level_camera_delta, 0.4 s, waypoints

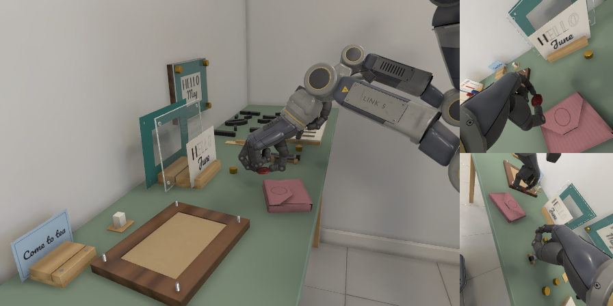R 231 283 891, -8 100 -4, -91 -9 -40, 0, tips 33 78 95, 29 110 122, 6 40 64, -10 38 58, -22 38 55. L 63 304 674, -4 100 0, 100 4 -6, 14, tips 17 -27 106, 17 -67 108, 6 -44 63, -10 -43 56, -22 -42 51. Base. Camera 1201, -1 35 94, 100 4 0

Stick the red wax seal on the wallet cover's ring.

R500500500500501501500t500500500m500500500r500499500l500500500 L538536518500499499486t500496498i501506497m500500500r500500500l501500500 B500499500
